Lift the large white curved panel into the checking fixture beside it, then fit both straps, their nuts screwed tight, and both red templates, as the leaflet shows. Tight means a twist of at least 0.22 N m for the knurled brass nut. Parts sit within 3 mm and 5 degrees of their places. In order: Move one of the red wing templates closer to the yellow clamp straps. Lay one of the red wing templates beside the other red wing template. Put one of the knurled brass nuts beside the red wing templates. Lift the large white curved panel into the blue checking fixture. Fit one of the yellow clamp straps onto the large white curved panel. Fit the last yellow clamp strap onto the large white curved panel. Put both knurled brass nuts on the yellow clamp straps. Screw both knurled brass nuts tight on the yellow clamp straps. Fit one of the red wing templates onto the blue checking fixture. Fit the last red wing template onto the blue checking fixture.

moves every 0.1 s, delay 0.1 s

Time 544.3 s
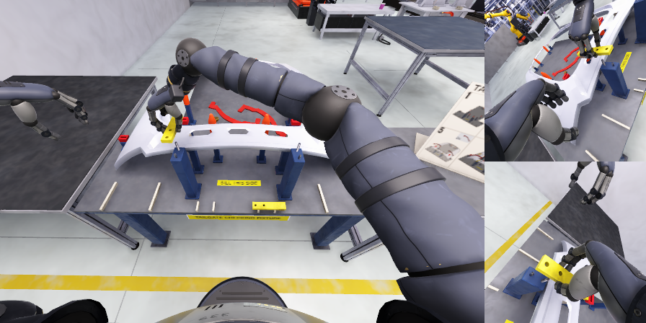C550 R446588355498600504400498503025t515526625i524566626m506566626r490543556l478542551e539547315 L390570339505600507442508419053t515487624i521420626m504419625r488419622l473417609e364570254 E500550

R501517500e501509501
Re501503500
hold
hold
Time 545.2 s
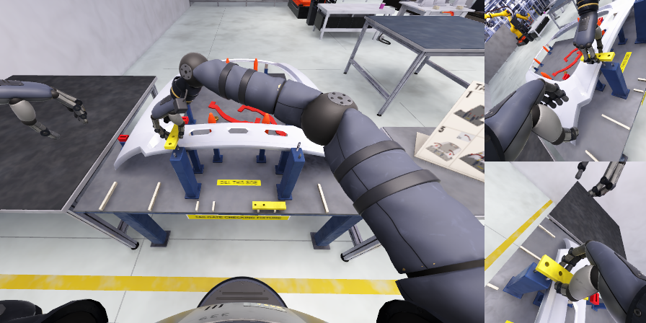C550 R446592355498600506400498503025t515526625i524566626m506566626r490543556l478542551e540548316 L390569339505600507442508419053t515487624i521420626m504419625r488419622l473417609e364570255 E500550

R501502499504500500500
hold
Ri498491497
R500502500
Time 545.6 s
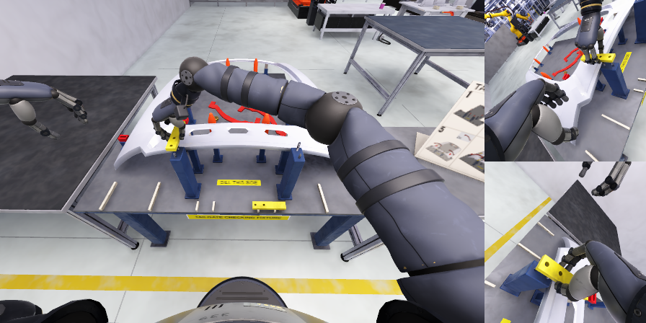C550 R446593355498600510400498503025t515526625i524566626m506566626r490543556l478542551e541548316 L390569339505600507442508419053t515487624i521420626m504419625r488419622l473417609e364570255 E500550

R500505500
R500506500
R501506500
hold
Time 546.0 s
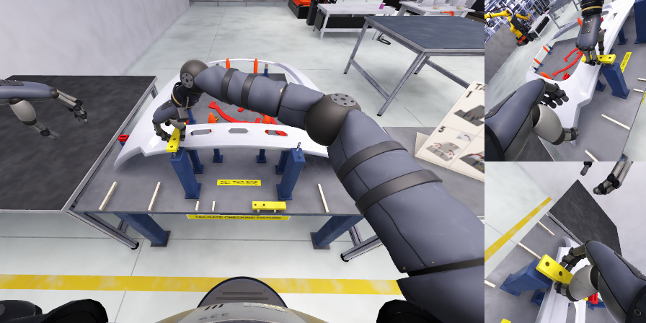C550 R446595355498600510400498503025t515526625i523566625m506566626r490543556l478542551e541550316 L390569339505600507442508419053t515487624i521420626m504419625r488419622l473417609e364570255 E500550

R500501499
hold
hold
R501503500
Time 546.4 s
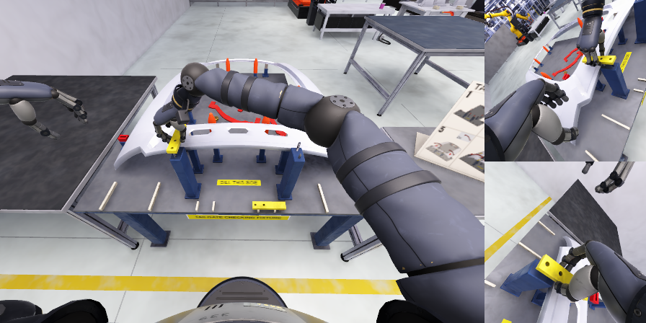C550 R446596355498600510400498503025t515526625i523566625m506566626r490543556l478542551e541550316 L390569339505600507442508419053t515487624i521420626m504419625r488419622l473417609e364570255 E500550

R501507500
R500509500
R500508500
R500508500
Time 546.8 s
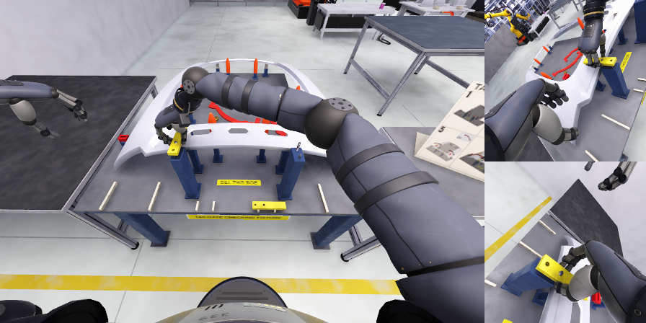C550 R446599355498600510400498503025t515526625i523566625m506566626r490543556l478542551e541552316 L390569339505600507442508419053t515487624i521420626m504419625r488419622l473417609e364570255 E500550

R500508500
R500507499
R501505499
R501503500
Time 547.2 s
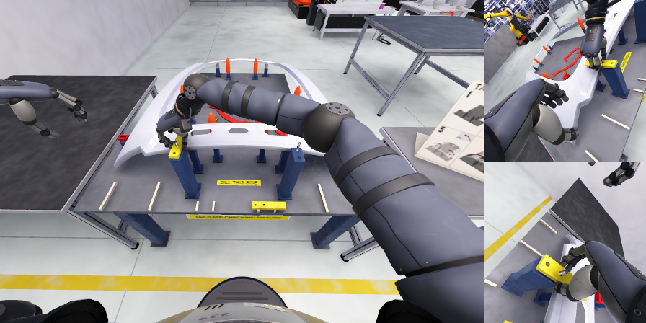C550 R446602355498600510400498503025t515526625i523566625m506566626r490543556l478542551e541554316 L390569339505600507442508419053t515487624i521420626m504419625r488419622l473417609e364570255 E500550

hold
hold
hold
Rt501514496i499493498m500493497
Rt500505499i500498499m500498499
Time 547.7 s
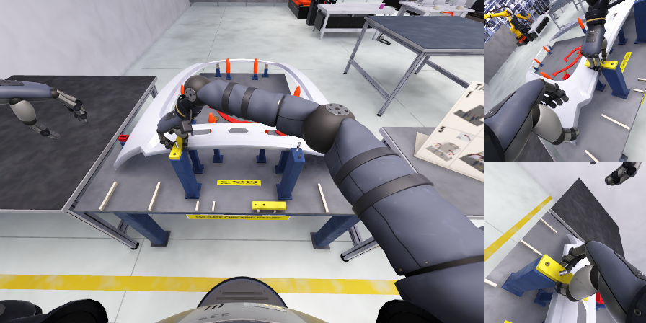C550 R446603355498600510400498503025t515526625i523566625m506566626r490543556l478542551e541554316 L390569339505600507442508419053t515487624i521420626m504419625r488419622l473417609e364570255 E500550

Rt500499500i500501500m500501500
Rt500498500i500502500m500502500
R500501500t500497500i500503500m500503500
Rt500496500i500504500m500504500
